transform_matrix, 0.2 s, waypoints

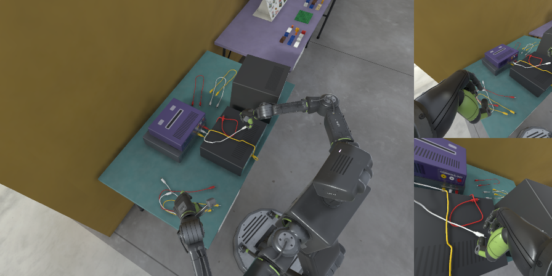R 557 -219 192, -7 14 -99, 96 -27 -10, 11, tips 17 29 106, 17 66 108, 7 44 74, -10 40 66, -22 39 60. L 379 335 419, 1 -42 -91, -100 0 -1, 11, tips 18 -28 106, 17 -66 108, 7 -43 74, -10 -40 66, -21 -40 59. Base. Camera 138 497 1391, 37 -36 -86, -70 -71 0
right matrix: 0.283 0.957 -0.070 0.557 0.953 -0.272 0.135 -0.219 0.111 -0.105 -0.988 0.192; gripper: 0.011; thumb: 0.017 0.029 0.106; index: 0.017 0.066 0.108; middle: 0.007 0.044 0.074; ring: -0.010 0.040 0.066; little: -0.022 0.039 0.060
left matrix: -0.004 -1.000 0.005 0.379 -0.905 0.001 -0.424 0.335 0.424 -0.006 -0.905 0.419; gripper: 0.011; thumb: 0.018 -0.028 0.106; index: 0.017 -0.066 0.108; middle: 0.007 -0.043 0.074; ring: -0.010 -0.040 0.066; little: -0.021 -0.040 0.059
base: 0.000 0.000 0.000

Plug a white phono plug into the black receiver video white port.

right matrix: 0.200 0.980 -0.021 0.562 0.970 -0.195 0.144 -0.219 0.137 -0.049 -0.989 0.157; thumb: 0.017 0.028 0.106; index: 0.017 0.065 0.107; little: -0.022 0.040 0.060
left matrix: -0.004 -1.000 0.005 0.379 -0.906 0.001 -0.424 0.335 0.424 -0.006 -0.906 0.419; index: 0.017 -0.066 0.107; little: -0.022 -0.040 0.059
base: 0.000 0.000 0.001
